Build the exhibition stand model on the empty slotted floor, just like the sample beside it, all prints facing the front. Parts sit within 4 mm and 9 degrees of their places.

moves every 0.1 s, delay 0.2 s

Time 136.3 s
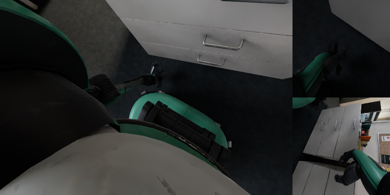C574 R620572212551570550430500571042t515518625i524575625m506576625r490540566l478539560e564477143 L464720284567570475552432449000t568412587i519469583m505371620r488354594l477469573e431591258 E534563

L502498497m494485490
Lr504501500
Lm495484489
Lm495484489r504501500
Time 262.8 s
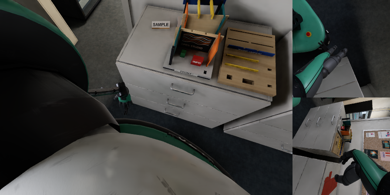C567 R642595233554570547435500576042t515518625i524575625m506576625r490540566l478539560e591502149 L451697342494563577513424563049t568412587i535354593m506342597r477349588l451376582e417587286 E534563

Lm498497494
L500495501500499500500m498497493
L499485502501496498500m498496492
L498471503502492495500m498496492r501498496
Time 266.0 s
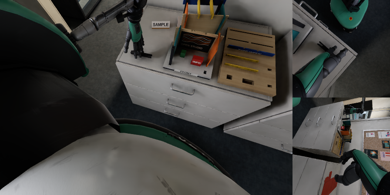C567 R642595233554570547435500576042t515518625i524575625m506576625r490540566l478539560e591502149 L464626381430564532451425545050t568412587i535354593m506340593r477349588l451376582e433570319 E534563

Lm497498495r502498495
L500500501m497498494r502498495
L500501501
L500503500
L500504500m497498495
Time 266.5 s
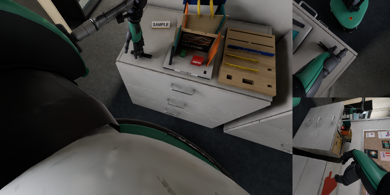C567 R642595233554570547435500576042t515518625i524575625m506576625r490540566l478539560e591502149 L464626382431564532451425544050t568412587i535354593m506340592r477349588l451376582e433570319 E534563

L500504500m497498495
L500503500m497498495r501498496
L500503500m497498495
L500503500
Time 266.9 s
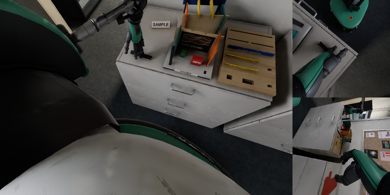C567 R642595233554570547435500576042t515518625i524575625m506576625r490540566l478539560e591502149 L464627382431564532451425544050t568412587i535354593m506339592r477349588l451376582e433570319 E534563

L500500500m498498495
Lm498498495
Lm498498495r502498495
Lm498498495
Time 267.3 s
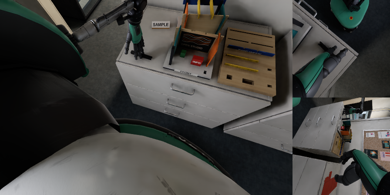C567 R644596232554570546435500576042t515518625i524575625m506576625r490540566l478539560e592504149 L467629383431565533451425545050t568412587i535354593m505339592r476349588l451376582e435571320 E534563

Lm498498496
Lr503498495
Lm498501500r503500498
Lm499512515r503500498
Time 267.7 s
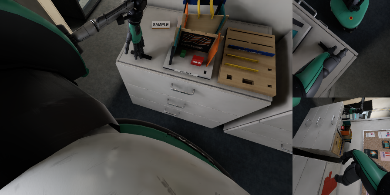C567 R642595233554570547435500576042t515518625i524575625m506576625r490540566l478539560e591502149 L464628382431565532451425544050t568412587i535354593m505339592r476349588l451376582e433570319 E534563

L500500500500500501500m498511514r502499497
Lm498505507r502497494
Lm498494492r501499496
Lm498500500r501499496
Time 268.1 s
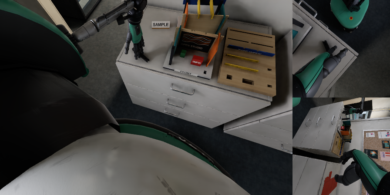C567 R642595233554570547435500576042t515518625i524575625m506576625r490540566l478539560e591502149 L464627382431565532451425545045t568412587i535354593m506351607r478350591l451376582e433570319 E534563

Lm499502502r501499496
Lm498503503r501498495
L499501500m498502502r501498495
Lm498499499r501499495
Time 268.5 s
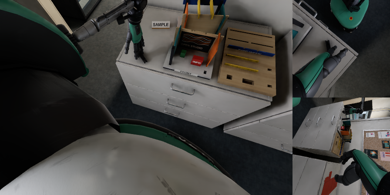C567 R644596232554570546435500576042t515518625i524575625m506576625r490540566l478539560e592504149 L468629383431565533451425545044t568412587i535354593m506351607r478350590l451376582e436571320 E534563

Lr500499496
hold
Lm499499499
hold
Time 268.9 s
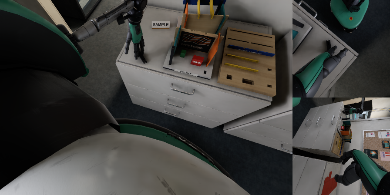C567 R644596232554570546435500576042t515518625i524575625m506576625r490540566l478539560e592504149 L468628383431565533451425545044t568412587i535354593m505352608r479349587l451376582e436571320 E534563

L499501500
L499497500
L499491500
L500483500m500501501
L500476500
L500471500
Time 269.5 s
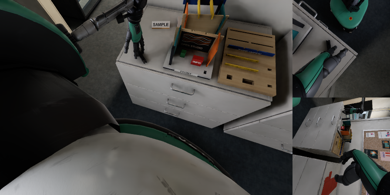C567 R642595233554570547435500576042t515518625i524575625m506576625r490540566l478539560e591502149 L464624381430564532451425545044t568412587i535354593m504351608r479349586l451376582e432569319 E534563

L500469500
L500471500
L499475500
L499486500
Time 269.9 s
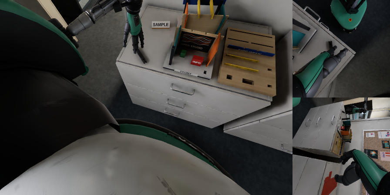C567 R642595233554570547435500576042t515518625i524575625m506576625r490540566l478539560e591502149 L464613382431564533451425544044t568412587i535354593m504352609r479349586l451376582e431566321 E534563

L500495500
hold
hold
hold
R499501502500499500500
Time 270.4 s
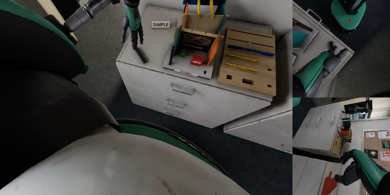C567 R642595233554570547435500576042t515518625i524575625m506576625r490540566l478539560e591502149 L464609382430564532452425544044t568412587i535354593m504352609r479349586l451376582e430565322 E534563

R496503506500498500500
R492505513500496500500
R488507520501494500500e509512503
R483510527501491500500e512517504
R479512533502489499500e515523506
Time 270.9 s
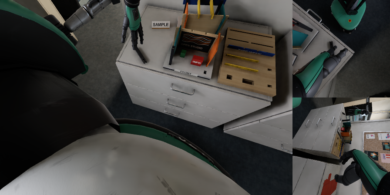C567 R639597238552570550431500572042t515518625i524575625m506576625r490540566l478539560e593505150 L464609382430564532452425544044t568412587i535354593m504352609r479349586l451376582e430565322 E534563

R475513540502488498500e518525510
R471513545502487497500e519529512
R466513550503486497500e520531515
R463512554504486495500e521534520
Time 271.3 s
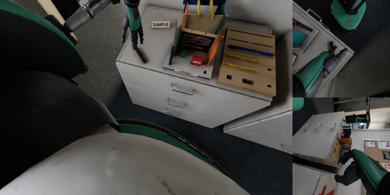C567 R630602253544567559420500560042t515518625i524575625m506576625r490540566l478539560e600515154 L464609382430564532452425544044t568412587i535354593m504352609r479349586l451376582e430565322 E534563

R459512557505487494500e521536525
R456510559507488493500 L500499500
R453508561508491492500
R450503563511493491500
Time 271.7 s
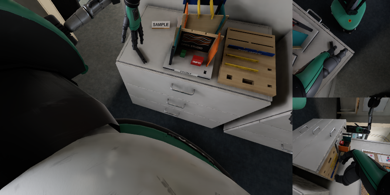C567 R613606276537559571411503545042t515518625i524575625m506576625r490540566l478539560e608529163 L464609382430564532452425544044t568412587i535354593m504352609r479349586l451376582e430565322 E534563

R445495565514495492500
R439487564517497493500
R434477562520498494500e503541548
R431467556523500497500e497541549
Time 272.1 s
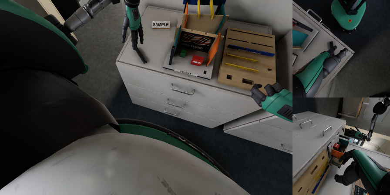C567 R592604302537541583408505539042t515518625i524575625m506576625r490540566l478539560e613546179 L464609382430564532452425544044t568412587i535354593m504352609r479349586l451376582e430565322 E534563

R429459548526503501500e491540549
R432458535526507505500e485540546
R442463519524511509500e481537540
R456474504520514513500e480532531
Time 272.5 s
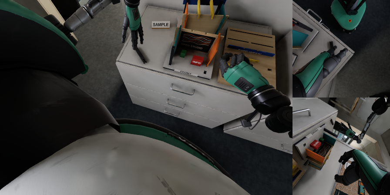C567 R565588322541512590410492542042t515518625i524575625m506576625r490540566l478539560e610562198 L464609382430564532452425544044t568412587i535354593m504352609r479349586l451376582e430565321 E534563

R469484492516516514500e480527523
R478493484512517515500e480524517
R484499479509517514500e480522513
R488502477507517514500e481520510
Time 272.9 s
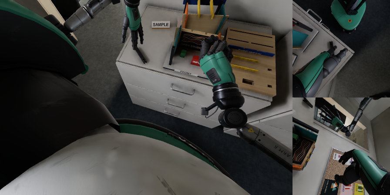C567 R552580322556501583422468553042t515518625i524575625m506576625r490540566l478539560e604571207 L464609382430564532452425544044t568412587i535354593m504352609r479349586l451376582e431565321 E534563

R491504475506516513500e482518508
R493505474505515513500e483516507
R494505474504514512500e484514506
R495504476504513510500e485512505
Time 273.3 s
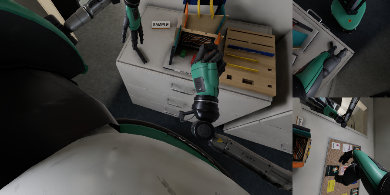C567 R548581310574507567446447565042t515518625i524575625m506576625r490540566l478539560e595581212 L464609382430564532452425544044t568412587i535354593m504352609r479349586l451376582e431565322 E534563

R496504478503511509500e486510504
R496504481502509508500e488508503
R497503484501507506500e490507503
R498502488501506504500e493505502
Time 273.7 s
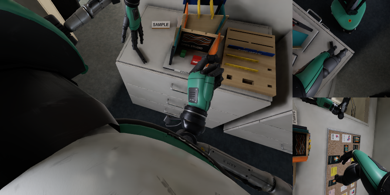C567 R546583301581515556464437569042t515518625i524575625m506576625r490540566l478539560e590585214 L464609382430564532452425544044t568412587i535354593m504352609r479349586l451376582e430565322 E534563

R499502492501504503500e495504502
hold
hold
hold
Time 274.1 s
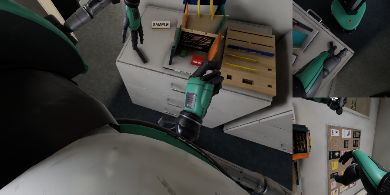C567 R546584297584518552471435570042t515518625i524575625m506576625r490540566l478539560e588586214 L464609382430564532452425544044t568412587i535354593m504352609r479349586l451376582e430565322 E534563

Lt500501500i499500501
Lt506512506i498506507m500502502r500502503
Lt502542526i495514516m501509508r502525522l502510510
Lt478573537i492528524m502527515r507578527l512543523
Lt451581530i492528520m502536514r510604489l524575505
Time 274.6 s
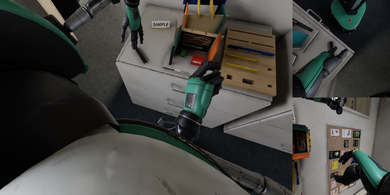C567 R546584297584518551471435570042t515518625i524575625m506576625r490540566l478539560e588586214 L464609382430564532452425544052t573425595i532361602m504355611r479354593l451378585e430565322 E534563

Lt446562513r509581460l525571469
Lt469530501i497512506l510543459
Lt489515497i499508503m500506500r501506481l506510471
Lt494506498r500501493l504500493
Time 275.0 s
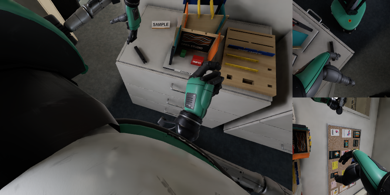C567 R546584297584518551471435570042t515518625i524575625m506576625r490540566l478539560e588586214 L464609382430564532452425544096t522506625i524389622m506390625r490459575l475462570e430565322 E534563

Lr500500495l501499496 B500500501
B503497508
Lt498500500l500500498 B507493521
Ll500500499 B513489537
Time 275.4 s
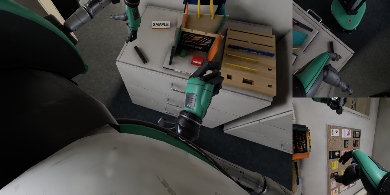C567 R545584297584518552471435570042t515518625i524575625m506576625r490540566l478539560e588586215 L463609381430564532451425544096t516512623i524395624m506394625r490460567l478461561e430565321 E534563

B517485551
B521482563
B524479572
B527478578
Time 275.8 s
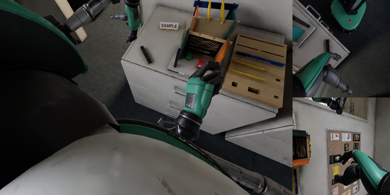C566 R543581304582518555468435569042t515518625i524575625m506576625r490540566l478539560e588583222 L458606385429564530450425543096t515512623i524395624m506394625r490460566l478461560e427562324 E534563

B528477580
B528478580
B526479576
B524480570
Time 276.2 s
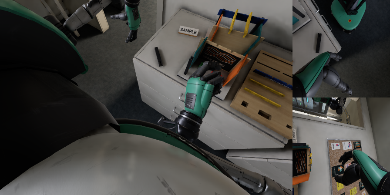C567 R546583304580518557466435568042t515518625i524575625m506576625r490540566l478539560e594585224 L458608382428564527449425541096t515512623i524395624m506394625r490460566l478461560e429564320 E534563

B520483560
B516486547
B511490533
B506494518
